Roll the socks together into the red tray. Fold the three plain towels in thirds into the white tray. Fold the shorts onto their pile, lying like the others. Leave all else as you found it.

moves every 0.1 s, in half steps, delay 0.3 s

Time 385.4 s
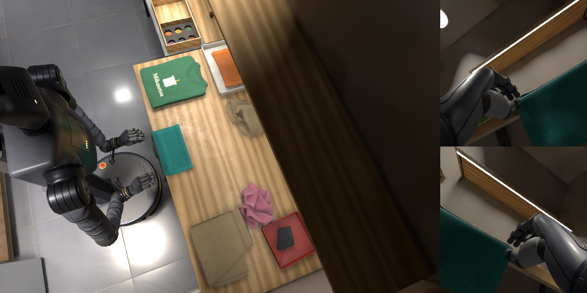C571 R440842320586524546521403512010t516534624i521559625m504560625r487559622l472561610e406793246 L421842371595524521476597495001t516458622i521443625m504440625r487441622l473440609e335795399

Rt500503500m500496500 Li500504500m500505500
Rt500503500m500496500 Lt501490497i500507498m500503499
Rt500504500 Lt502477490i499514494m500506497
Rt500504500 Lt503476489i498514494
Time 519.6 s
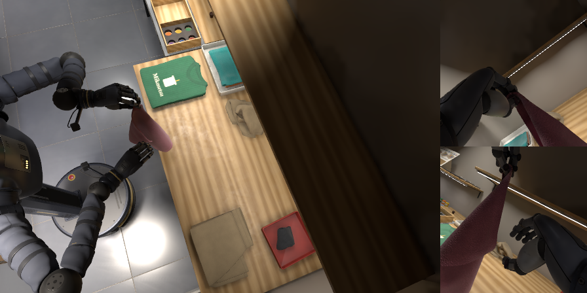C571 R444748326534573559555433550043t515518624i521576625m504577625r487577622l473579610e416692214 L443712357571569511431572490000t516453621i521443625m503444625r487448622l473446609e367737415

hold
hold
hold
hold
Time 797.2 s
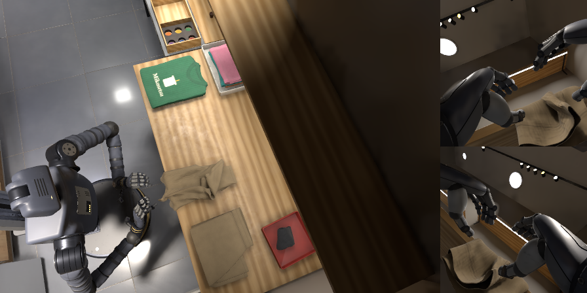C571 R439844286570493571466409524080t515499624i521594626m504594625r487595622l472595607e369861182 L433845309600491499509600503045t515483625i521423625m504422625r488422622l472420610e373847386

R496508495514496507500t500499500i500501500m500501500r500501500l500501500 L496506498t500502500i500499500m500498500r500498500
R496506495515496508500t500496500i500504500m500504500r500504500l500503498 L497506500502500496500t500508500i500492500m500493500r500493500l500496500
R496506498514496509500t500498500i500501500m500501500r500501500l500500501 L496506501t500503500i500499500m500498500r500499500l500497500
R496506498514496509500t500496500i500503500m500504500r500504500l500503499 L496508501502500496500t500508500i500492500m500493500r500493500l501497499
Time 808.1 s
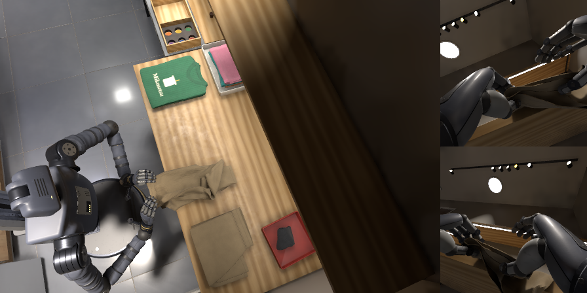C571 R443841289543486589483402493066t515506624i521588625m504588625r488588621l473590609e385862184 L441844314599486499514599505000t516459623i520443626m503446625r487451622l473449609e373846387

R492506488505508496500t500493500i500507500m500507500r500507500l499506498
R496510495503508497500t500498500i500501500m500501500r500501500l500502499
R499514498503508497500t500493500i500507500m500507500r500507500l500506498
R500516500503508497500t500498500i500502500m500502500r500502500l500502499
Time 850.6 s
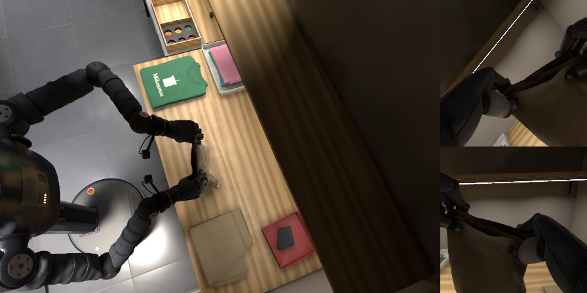C571 R501741303538560570588454491000t513544622i522557625m503558626r488551621l473553609e418770219 L498730331544589509411543514000t518457623i520442626m503448624r487451622l473449609e403717391

R470516502 L470514505
R477514501 L477510504
R487508501 L483506505502500499500
R494504500 L490502504
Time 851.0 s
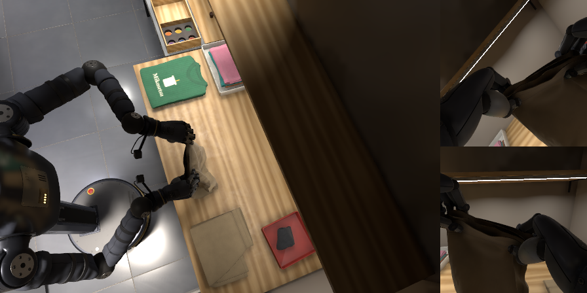C571 R493745304539559570588453492000t513544622i522557625m503558626r488551621l473553609e412774218 L490734332545589509411544514000t518457623i520442626m503448624r487451622l473449609e398720394

hold
hold
hold
L498498501
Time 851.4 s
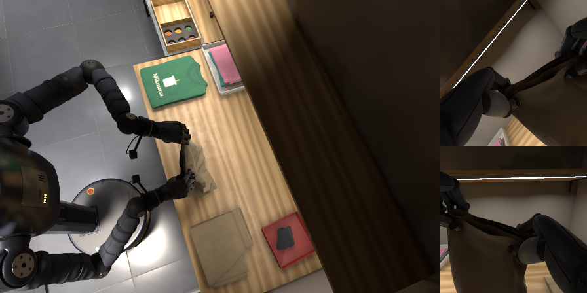C571 R490747304539559570588452492000t513544622i522557625m503558626r488551621l473553609e409775218 L486736332545589509411544514000t518457623i520442626m503448624r487451622l473449609e396721396

hold
hold
hold
hold
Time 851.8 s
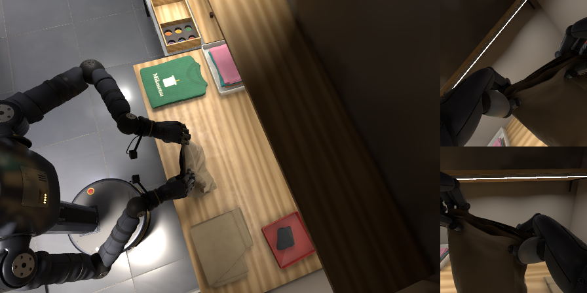C571 R490748304539559570588452492000t513544622i522557625m503558626r488551621l473553609e409775218 L486736332545589509411544514000t518457623i520442626m503448624r487451622l473449609e396721396

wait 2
R494500500e501500492 L494500502
R487504501e499500487 L487502503
R479508500e491502487 L477506504
R472510501e488504484 L470510505497500500500
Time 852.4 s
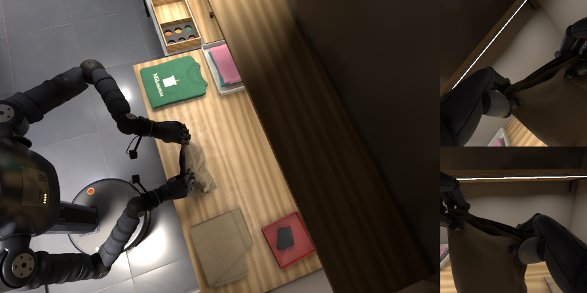C571 R490748304539559570588452492000t513544622i522557625m503558626r488551621l473553609e409775218 L486736332545589509411544514000t518457623i520442626m503448624r487451622l473449609e396721396

R466514503e482506489 L464514508
R464516505e473510494 L461514507
R464516505e469510498 L461516507
R464518505 L461518507
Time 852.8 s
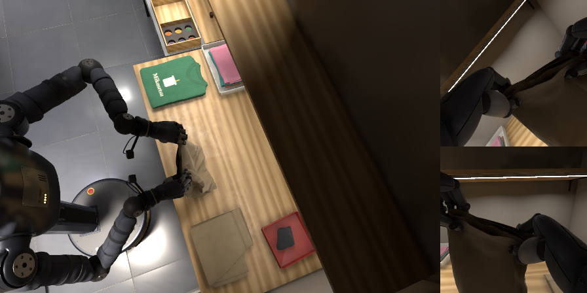C571 R486749305539559570587452492000t513544622i522557625m503558626r488551621l473553609e407776215 L482738333545589508411544514000t518457623i520442626m503448624r487451622l473449609e393722398

R464520502497500500500 L463518506
R464520502 L463520506
R466520503 L464520508500498500500
R466520503500498500500 L466520506e475500514
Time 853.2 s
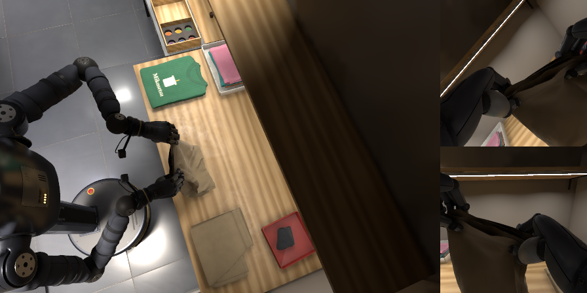C571 R479752306539560570587452492000t513544622i522557625m503558626r488551621l473553609e401778215 L476741334545589508411544514000t518457623i520442626m503448624r487451622l473449609e387724401

R467522502 L466520506
R469522501e478502484 L466520503498500501500
R470522502500500503500e486500483 L467522505
R470522502498498504500e489498481 L467522505497498503500
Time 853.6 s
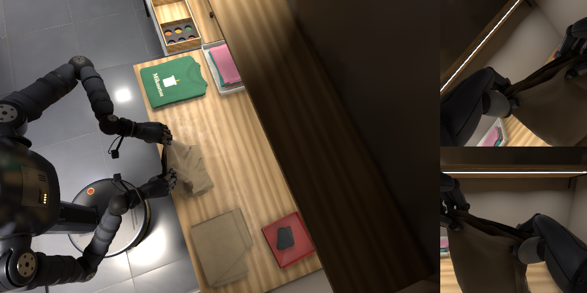C571 R471757307539560570587452493000t513544622i522557625m503558626r488551621l473553609e393780214 L467746335545589508411544513000t518457623i520442626m503448624r487451622l473449609e381726403

R470524502498498504500e484500485 L467522505
R469524501e477502489 L467524505498498504500
R469526501498498504500e472504492 L467526505
R472526501e472502492 L469526504498498504500
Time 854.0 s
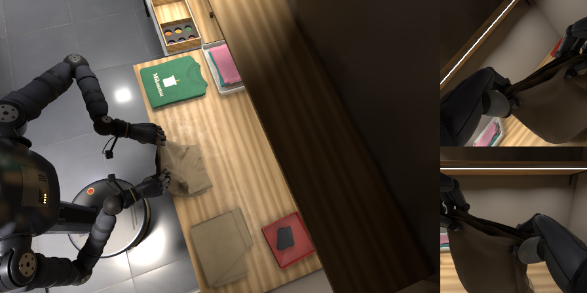C571 R464762307537561570588453494000t513544622i522557625m503558625r488551621l473553609e389780212 L460751336544589507411543512000t518457623i520442626m503448624r487451622l473449609e376727405

R472528501497498503500 L470526505
R472528501497498503500 L470526505498500504500
R473530500498500504500 L471528504
R473530500498500504500 L471528504500498503500
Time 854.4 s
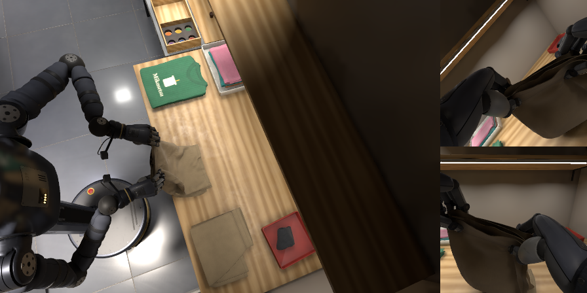C571 R458767308535563569589455495000t513544622i522557625m503558625r488551621l473553609e384781210 L455756336542590507410542511000t518457623i520442626m503448624r487451622l473449609e371729406

R476528500498498504500 L471528504498498504500
R479524500 L476524503
R483520499 L483518502498498501500
R489514499498500501500 L487512503
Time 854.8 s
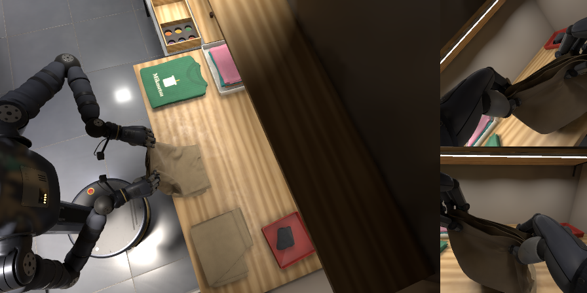C571 R452773308533565569590457497000t513544622i522557625m503558625r488551621l473553609e377781209 L448763337540591506409539510000t518457623i520442626m503448624r487451622l473449609e366730407

L493506504
R499504498
hold
hold
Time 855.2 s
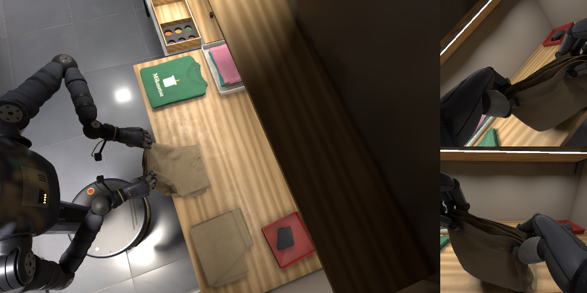C571 R448778308532565568591458498000t513544622i522557625m503558625r488551621l473553609e373781208 L444767337539592505408538508000t518457623i520442626m503448624r487451622l473449609e363731407

hold
hold
L498498501
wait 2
R502498499498498501500 L497498503498498501500
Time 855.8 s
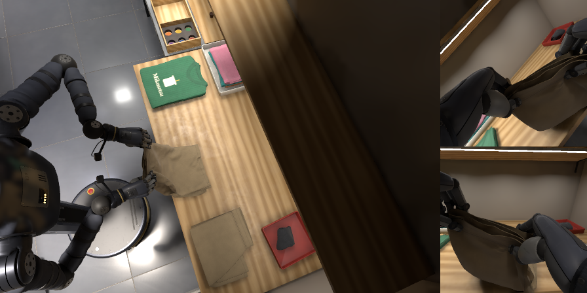C571 R448778308532566568591458498000t513544622i522557625m503558625r488551621l473553609e373781208 L444768337539592505408538508000t518457623i520442626m503448624r487451622l473449609e362731408

R500496500497498503500 L497498505497498503500
R500494503494496505500 L495498507494496505500
R501492504490494506500 L494498511490494506500
R502488506488492508500 L492500512488492508500
R501488507487490509500e552498502 L491500514488490508500
R498490507487490509500e552496505 L489500512487490509500
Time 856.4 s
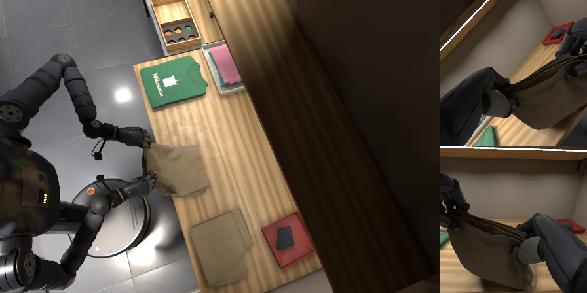C571 R447778309529568567592460500000t513544622i522557625m503558625r488551621l473553609e375781208 L443768338537593504407536506000t518457623i520442626m503448624r487451622l473449609e362731408

R498490507487490509500 L489502512487490509500
R499488508487490509500 L489502512487490509500
R499488508485490508500 L488502513487490509500
R499488508485490508500 L489502512485490508500
